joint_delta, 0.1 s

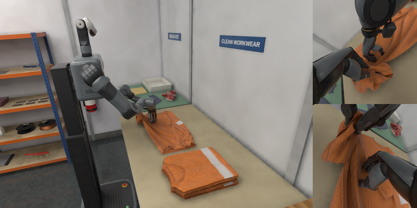R joints 35 5 -69 72 34 -53 -2, 447 148 34, -5 -17 -98, 32 93 -18, 34, tips 17 21 123, 26 72 125, 6 72 125, -15 72 121. L joints -32 28 -25 132 -5 -56 27, 367 210 129, 0 -1 -100, -100 9 0, 0, tips 17 -33 125, 24 -50 125, 6 -50 126, -13 -48 121. Torso joints 820. Base. Camera 181 -1274 791, 20 90 -38, 97 -24 -6

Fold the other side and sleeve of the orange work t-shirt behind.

R499498499495499503500501t500500500i500501500m500500500r500500500 L500500500500500500500499t501483495i499509496m500506497r500499500 B500500500
